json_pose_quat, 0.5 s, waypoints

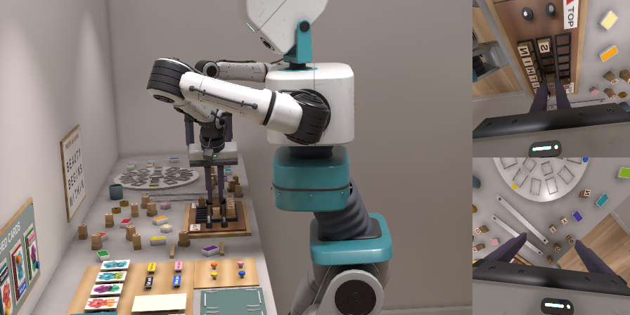R 361 -381 944, 0 0 -100, -74 -67 0, 128. L 308 -95 878, 5 -34 -94, 99 15 0, 17. Base. Camera 24 1797 1422, 11 -97 -22, -99 -11 -4
{"right": {"position": [0.361, -0.381, 0.944], "rotation": [0.000, 0.914, -0.406, 0.001], "gripper": 0.128}, "left": {"position": [0.308, -0.095, 0.878], "rotation": [0.131, 0.644, 0.745, -0.114], "gripper": 0.017}, "base": [0.000, 0.000, 0.000]}

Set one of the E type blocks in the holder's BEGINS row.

{"right": {"position": [0.360, -0.381, 0.944], "gripper": 0.088}, "left": {"position": [0.307, -0.095, 0.869], "rotation": [0.131, 0.644, 0.745, -0.113], "gripper": 0.031}}
